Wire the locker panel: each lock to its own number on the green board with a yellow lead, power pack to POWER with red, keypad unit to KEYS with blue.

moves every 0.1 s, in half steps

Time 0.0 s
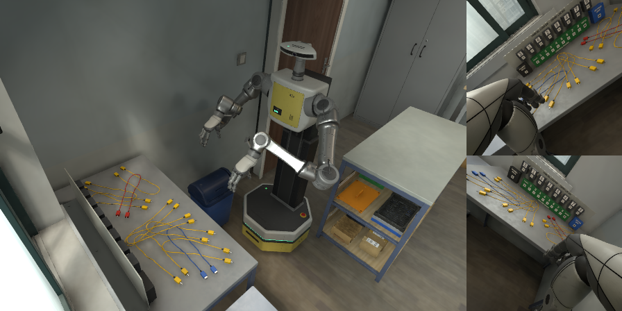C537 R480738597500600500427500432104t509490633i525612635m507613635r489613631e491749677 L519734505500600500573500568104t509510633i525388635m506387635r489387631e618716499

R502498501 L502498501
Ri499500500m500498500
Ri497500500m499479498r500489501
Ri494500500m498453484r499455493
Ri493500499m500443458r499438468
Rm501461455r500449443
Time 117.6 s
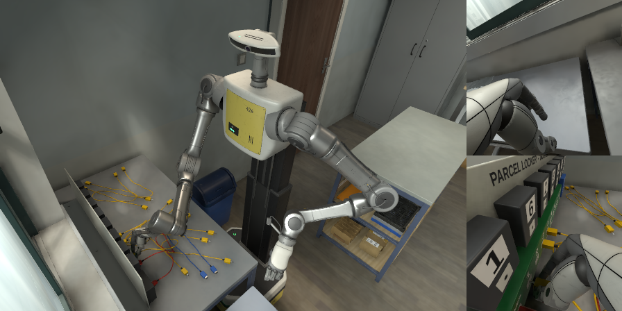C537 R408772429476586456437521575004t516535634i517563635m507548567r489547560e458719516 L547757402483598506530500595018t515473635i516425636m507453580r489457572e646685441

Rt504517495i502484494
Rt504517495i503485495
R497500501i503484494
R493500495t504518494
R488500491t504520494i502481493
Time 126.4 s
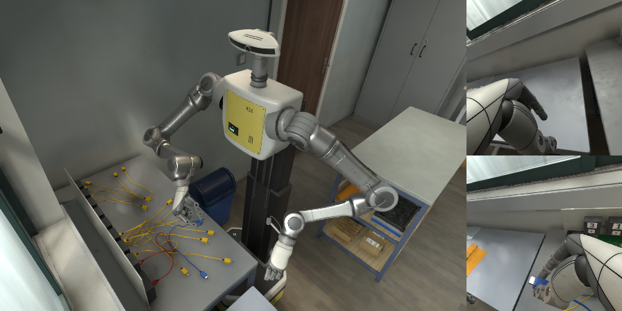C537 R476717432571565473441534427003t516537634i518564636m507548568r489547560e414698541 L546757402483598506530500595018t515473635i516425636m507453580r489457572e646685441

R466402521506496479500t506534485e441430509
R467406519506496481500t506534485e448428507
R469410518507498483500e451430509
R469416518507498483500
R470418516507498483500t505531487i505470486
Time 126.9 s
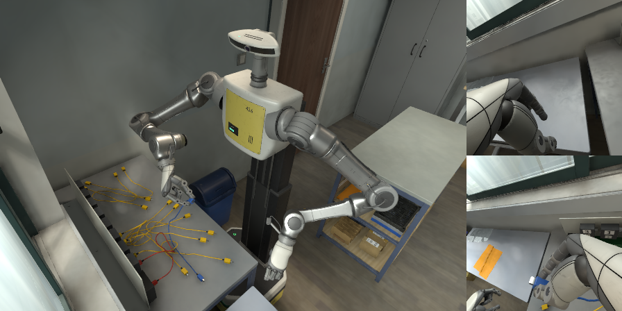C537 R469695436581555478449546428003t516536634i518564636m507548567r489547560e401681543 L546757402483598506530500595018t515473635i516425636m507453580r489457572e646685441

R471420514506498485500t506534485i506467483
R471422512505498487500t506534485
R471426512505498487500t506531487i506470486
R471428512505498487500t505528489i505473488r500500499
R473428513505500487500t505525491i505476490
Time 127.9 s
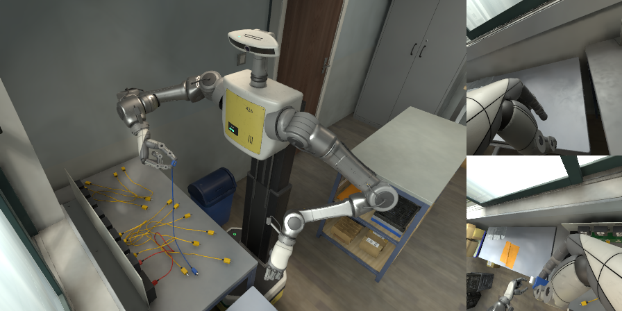C537 R453654442592535484464565433004t516536634i518564636m507548568r489547560e390653548 L546757402483598505530500595018t515473635i516425636m507453580r489457572e646685441

R476426512506500490500t504517495
R478426513507500488500t505521493i503481493r500500501
R480428513507500488500t504519494i502482494
R482426512506500490500t504517495i502484494
R483424510506500490500t504517495
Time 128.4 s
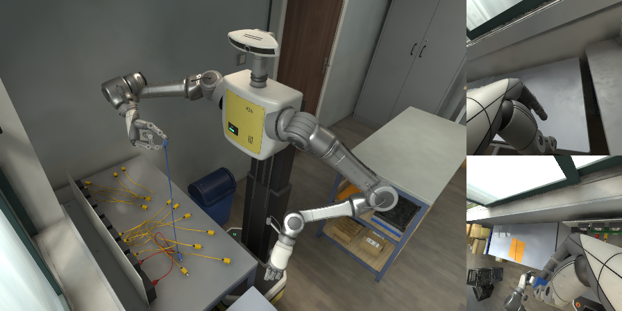C537 R448637445595527485470572437004t516536635i517565636m507548567r489547560e388642548 L546757402483598505530500595018t515473635i516425636m507453580r489457572e646685441

R486426509509500488500t504517495
R486426509509502488500t504517494
R487424510508502490500
R489424511508500490500
R489424511508500490500t504518494i503482493
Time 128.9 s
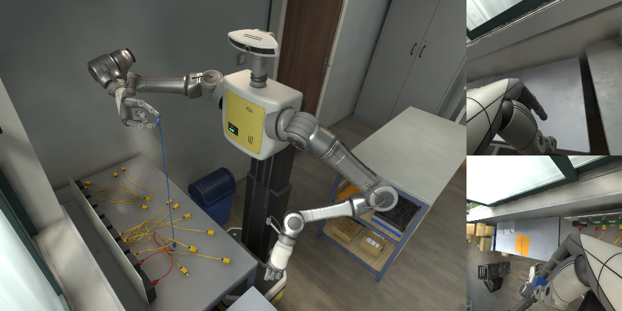C537 R444617447597519486476579444004t516536634i517565636m507548568r489547560e388631545 L546757402483598505530500595018t515473635i516425636m507453580r489457572e646685441

R489424511508502490500t505522493i504478492
R489426511508502490500t505525491i504475490
R490432509507502492500t505528489i504472487
R493444508507500494500t506530487i502468484
R497468507t506529488i501470485
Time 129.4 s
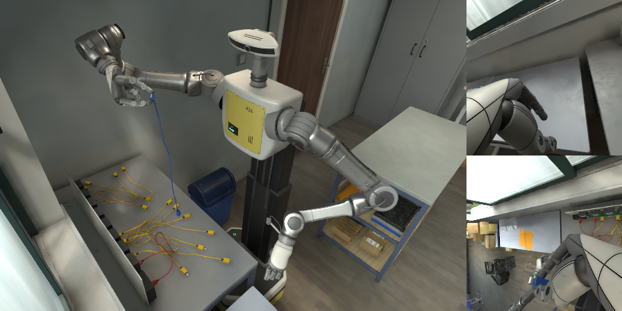C537 R441597449598512486482585450003t516537634i518564636m507548568r489547560e389621542 L546757402483598505530500595018t515473635i516425636m507453580r489457572e646685441

R500488504501500498500t505521492i502479491m500501499r500500499
Rt505516495i503484494
Rt505516495
Rt505516495m500499501
Rt505516495
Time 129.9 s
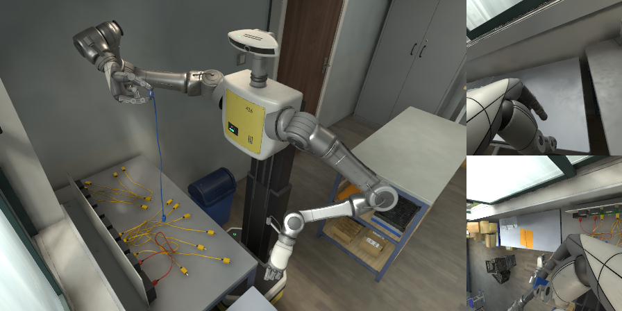C537 R441596449598512486483585451004t516536634i517565636m507549567r489547560e389621541 L546757402483598505530500595018t515473635i516425636m507453580r489457572e646685441

Rt505516495
R503500503t505516495
Rt505516495
Rt505516495
Rt505516495
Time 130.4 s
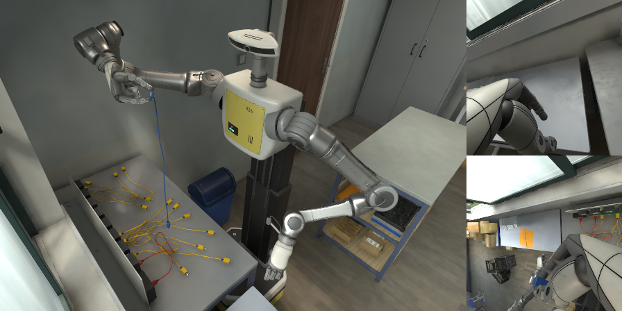C537 R441596449598512486483585451004t516536634i517565636m507548568r489547560e389621541 L546757402483598505530500595018t515473635i516425636m507453580r489457572e646685441

Rt505516495
Rt505516495r500500501
Rt505516495
Rt505516495
Rt505516495
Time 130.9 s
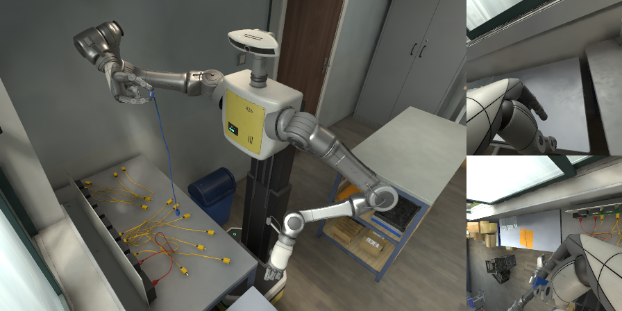C537 R441596449598512486483585451004t516536634i517565636m507548568r489547560e389621541 L546757402483598505530500595018t515473635i516425636m507453580r489457572e646685441

Rt505516495
Rt505516495
Rt505516495
Rt505516495
Rt505516495
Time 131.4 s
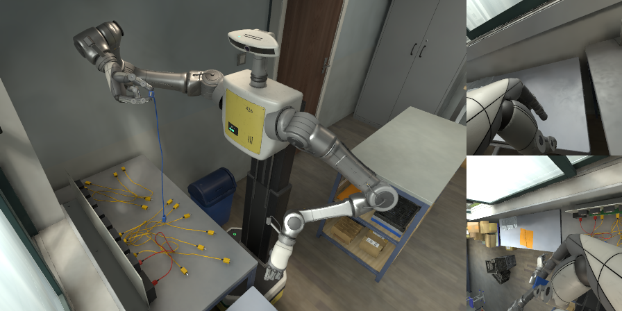C537 R441596449598512486483585451004t516536634i517565636m507548568r489547560e389621541 L546757402483598505530500595018t515473635i516425636m507453580r489457572e646685441

Rt505516495
Rt505516495
Rt505516495
Rt505516495
Rt505516495
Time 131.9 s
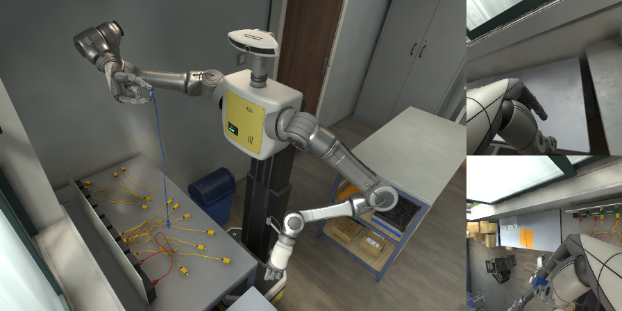C537 R441596449598512486483585451004t516536634i517565636m507548568r489547560e389621541 L546757402483598505530500595018t515473635i516425636m507453580r489457572e646685441

Rt505516495
Rt505516495
Rt505516495
Rt505516495
Rt506516495
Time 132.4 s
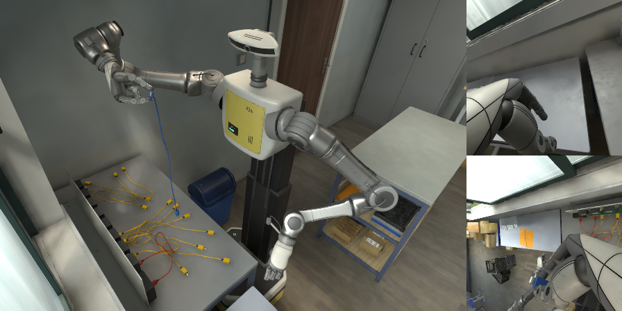C537 R441596449598512486483585451004t516536634i517565636m507548568r489547560e389621541 L546757402483598505530500595018t515473635i516425636m507453580r489457572e646685441

Rt506516495
Rt506516495
R510502496t506516495
R528506479t506516495
R542512465499502502500t506516495
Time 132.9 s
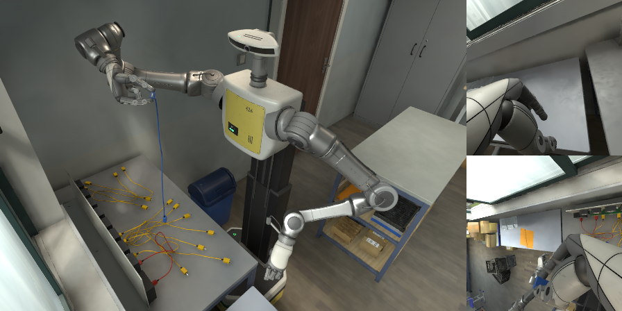C537 R443597447598511486483585451004t516536634i517565636m507548568r489547560e389621539 L546757402483598505530500595018t515473635i516425636m507453580r489457572e646685441

R549516457t506516495
R552516456t506518494i503481493
R552516456500502500500t506521492i503478491
R551516458t507525491i504475489
R549516459497504501500t507528489i505472488
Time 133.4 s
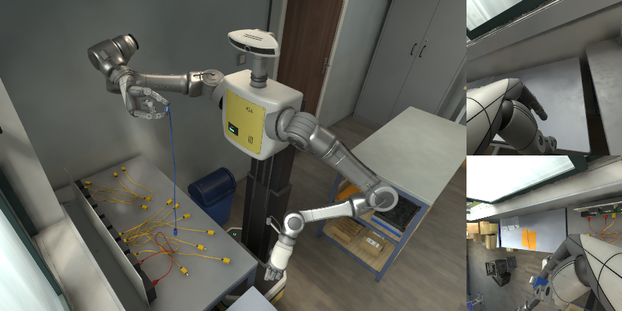C537 R456601435598512485482585451004t516536634i517564636m507548568r489547560e391621528 L546757402483598505530500595018t515473635i516425636m507453580r489457572e646685441

R549514457t507531487i506470486
R549514457t508534485i507467483
R549516457
R549516457499502502500
R549516457497504501500i507467484
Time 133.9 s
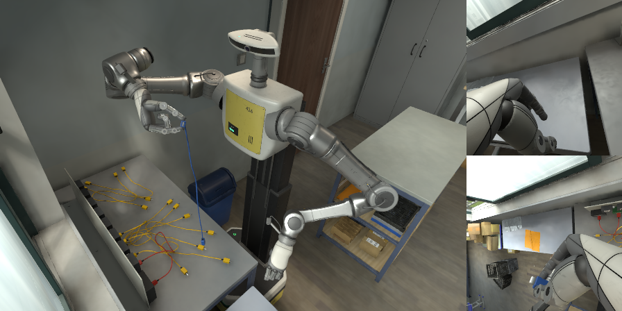C537 R469606422598513483480584450003t516537634i517564635m507548568r489547560e394621516 L546757402483598505530500595018t515473635i516425636m507453580r489457572e646685441

R549516459
R548518461
R546520460497500501500
R540532464496496505500
R530546473493490506500
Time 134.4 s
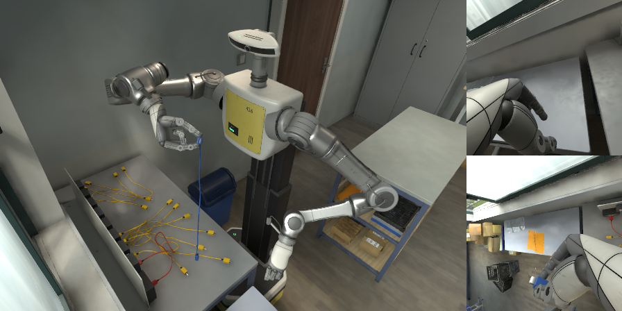C537 R481612411598514484479583448003t516537634i517564636m507548568r489547560e399622504 L546757402483598505530500595018t515473635i516425636m507453580r489457572e646685441

R519556486491484507500t507530487i506470485
R507558494489480506500t506522492i504477491m500501499r500500499
R498560499488480508500t506517494i503482493
R494564504490480509500t506516495i503483494
R487568510491480512500t506519494i504480493
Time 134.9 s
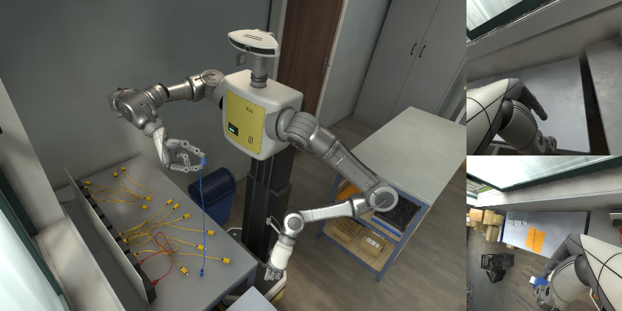C537 R483628408598520499483577438004t516536634i517565636m507549567r489547560e401633500 L546757402483598506530500595018t515473635i516425636m507453580r489457572e646685441

R477574514491480516500t506523492i504477491m500500501
R467578519493482519500t506526490i504473488
R455580525494486519500t507529488i505470486
R445580530496488522500t507532486i506468484
R438580536499490525500t507534485i506467483r500500501
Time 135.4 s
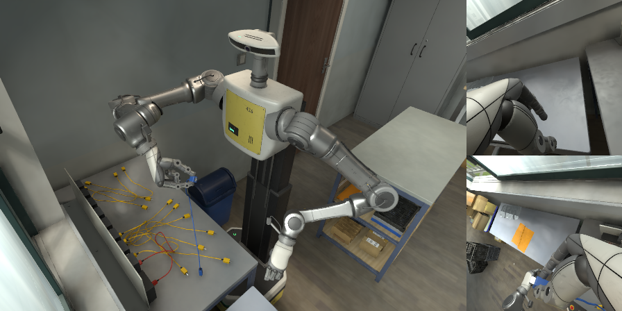C537 R473650413593536512481570431004t516537634i517564636m507549568r489547560e399642505 L546757402483598506530500595018t515473635i516425636m507453580r489457572e646685441

R438578537499494525500
R436578541499498525500
R434574547497504525500
R434572553496510522500t507530487i506470485
R433568559494518519500t507529488i506471487r500500499
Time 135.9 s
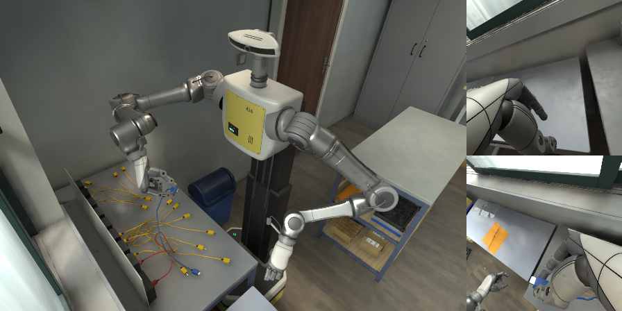C537 R455671424583555510467563430004t516536634i517564636m507549568r489547560e394647521 L546757402483598506530500595018t515473635i516425636m507453580r489457572e647685441

R434566564493524519500t506521493i504479492m500500499
R434560568491530518500t506516495i503484494
R438556568490534515500t506516495
R441550567490534513500t506516495i502483494m500500501
R444546566490536513500t506519493i503479492
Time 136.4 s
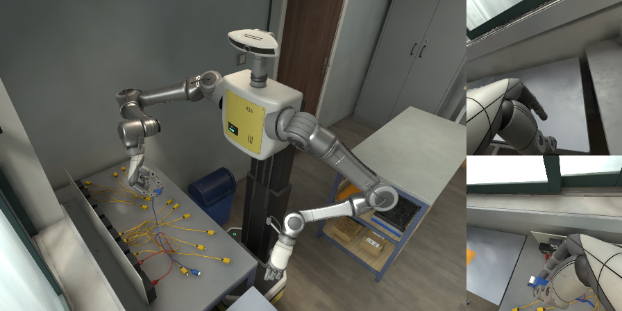C537 R438687439573567484440551438004t516536634i517565636m507549567r489547560e391654549 L546757402483598506530500595018t515473635i516425636m507453580r489457572e647685441

R447544563490536513500t506516495i502483494
R449544562491536512500t506519494i503480492
R449544563493536512500t506523492i504476490r500500501
R449544563494536515500t507526490i505474488
R449544562495536517500t507529488i506471487e529530574
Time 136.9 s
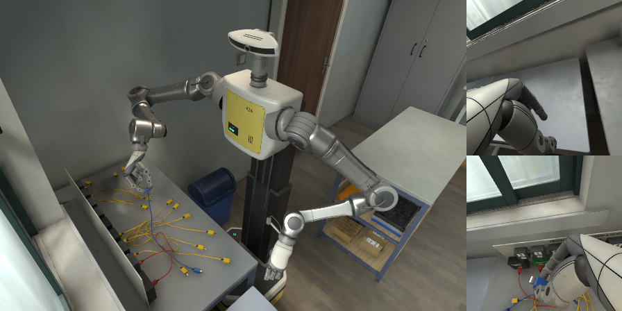C537 R423699454555572457417538458004t516536634i517564635m507549568r489547560e396663573 L546757402483598506530500595018t515473635i516425636m507453580r489457572e646685441

R450544560496536516500t507532486i506468485e532530566
R451544558496536516500t508534485i507467484e534534561
R451544558496536516500e536536555
R450546560498536516500t507533485i507467483e537536547
R449546557500536517500e536536540
